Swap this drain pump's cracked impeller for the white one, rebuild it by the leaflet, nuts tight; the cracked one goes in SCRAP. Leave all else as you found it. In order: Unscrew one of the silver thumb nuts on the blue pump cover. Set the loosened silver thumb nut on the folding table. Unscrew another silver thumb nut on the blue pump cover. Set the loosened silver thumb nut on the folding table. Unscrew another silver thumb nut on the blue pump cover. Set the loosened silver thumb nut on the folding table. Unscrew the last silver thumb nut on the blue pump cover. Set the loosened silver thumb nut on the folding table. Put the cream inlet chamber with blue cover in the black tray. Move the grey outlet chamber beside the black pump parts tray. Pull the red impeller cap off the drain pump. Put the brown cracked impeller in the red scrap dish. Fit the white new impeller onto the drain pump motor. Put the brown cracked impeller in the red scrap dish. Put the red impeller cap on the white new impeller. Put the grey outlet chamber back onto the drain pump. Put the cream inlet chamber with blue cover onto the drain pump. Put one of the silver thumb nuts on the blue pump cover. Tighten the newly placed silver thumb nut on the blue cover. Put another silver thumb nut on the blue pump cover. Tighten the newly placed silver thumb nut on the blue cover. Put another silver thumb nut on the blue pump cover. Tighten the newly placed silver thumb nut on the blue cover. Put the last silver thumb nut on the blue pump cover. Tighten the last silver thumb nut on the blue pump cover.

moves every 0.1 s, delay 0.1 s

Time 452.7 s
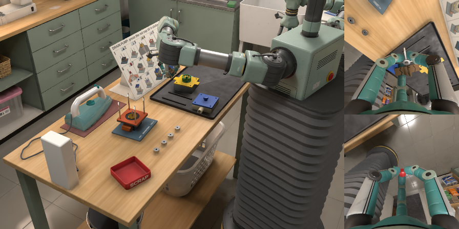C535 R655705719500600500600500508009t500488646i512507646m490506646e724658709 L497712639500600500425500566006t500518646i502499646m489493646e504648570

L441499446500510500500
L441498446500511500500
L441499446500511501500
Rt501505498m507496496 L442498447500511501500
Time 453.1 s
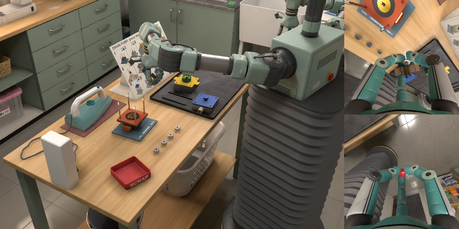C535 R655705719500600500600500508009t500488646i512507646m490506646e724658709 L478712623501600500433500574006t500518646i502499646m489493646e503648558

L446499451500510501500
L453498457500509500500
L464499466500507500500t500493497i490504494m510505494
L476498476500505501500t500494498i491503495m509505495
